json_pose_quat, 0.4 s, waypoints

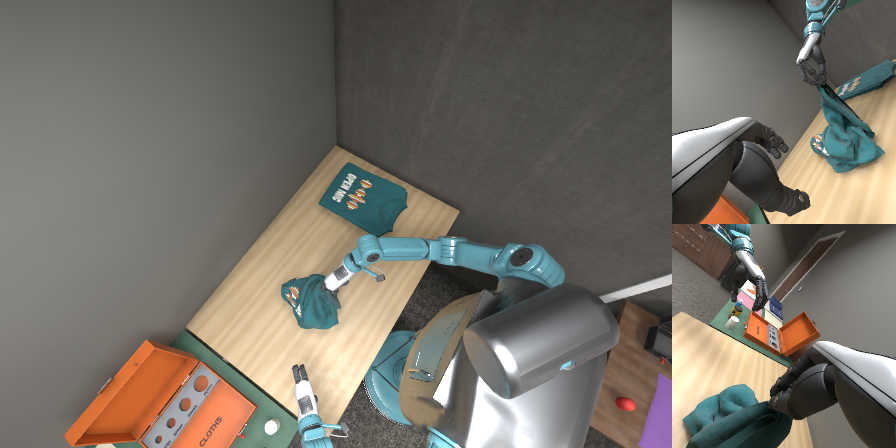R 455 -2 277, 12 18 -98, 41 89 21, 0, tips 14 35 125, 21 48 125, 4 52 125. L 372 272 247, 34 -25 -91, -77 48 -42, 62, tips 15 -9 125, 21 -85 126, 4 -86 125. Base. Camera 279 205 1385, 25 -34 -91, -83 -55 -2
{"right": {"position": [0.455, -0.002, 0.277], "rotation": [0.037, 0.218, 0.970, 0.100], "gripper": 0.000, "thumb": [0.014, 0.035, 0.125], "index": [0.021, 0.048, 0.125], "middle": [0.004, 0.052, 0.125]}, "left": {"position": [0.372, 0.272, 0.247], "rotation": [0.089, -0.468, 0.857, -0.197], "gripper": 0.062, "thumb": [0.015, -0.009, 0.125], "index": [0.021, -0.085, 0.126], "middle": [0.004, -0.086, 0.125]}, "base": [0.000, 0.000, 0.000]}

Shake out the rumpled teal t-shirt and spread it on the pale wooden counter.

{"right": {"position": [0.470, -0.004, 0.361], "rotation": [0.050, 0.261, 0.953, 0.145], "thumb": [0.021, 0.079, 0.100], "index": [0.018, 0.021, 0.109], "middle": [0.005, 0.037, 0.117]}, "left": {"position": [0.371, 0.298, 0.279], "rotation": [0.115, -0.426, 0.857, -0.266], "middle": [0.004, -0.085, 0.125]}}
